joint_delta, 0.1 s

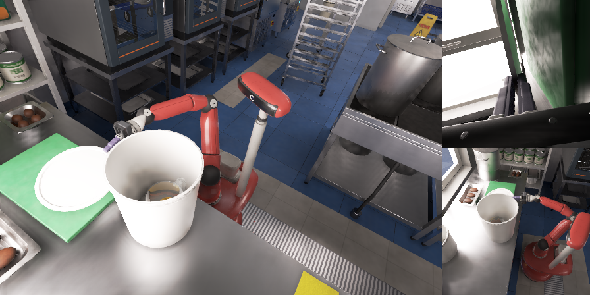R joints -34 -44 -57 113 25 23 -151, 419 -269 90, 99 6 -13, -13 0 -99, 7. Torso joints 181. Camera 796 394 829, -64 -31 -70, -53 84 12

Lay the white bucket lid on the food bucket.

R469451519505502449535494
